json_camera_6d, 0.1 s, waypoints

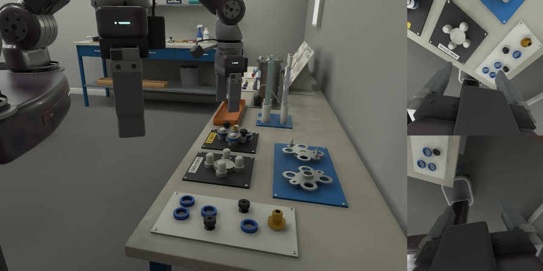R -92 -29 376, -1 93 37, 23 36 -90, 94. L 62 -89 777, -1 93 37, 23 36 -90, 94. Base. Camera 447, 1 -93 -37
{"right": {"position": [-0.092, -0.029, 0.376], "rotation": [0.972, -0.080, 0.221, 0.235, 0.363, -0.902], "gripper": 0.094}, "left": {"position": [0.062, -0.089, 0.777], "rotation": [0.972, -0.080, 0.221, 0.235, 0.364, -0.902], "gripper": 0.094}, "base": [0.000, 0.000, 0.000]}

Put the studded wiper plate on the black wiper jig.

{"right": {"position": [-0.092, -0.029, 0.376], "rotation": [0.972, -0.081, 0.220, 0.234, 0.362, -0.902], "gripper": 0.094}, "left": {"position": [0.062, -0.089, 0.777], "rotation": [0.972, -0.081, 0.220, 0.234, 0.362, -0.902], "gripper": 0.094}, "base": [0.024, 0.069, -0.124]}
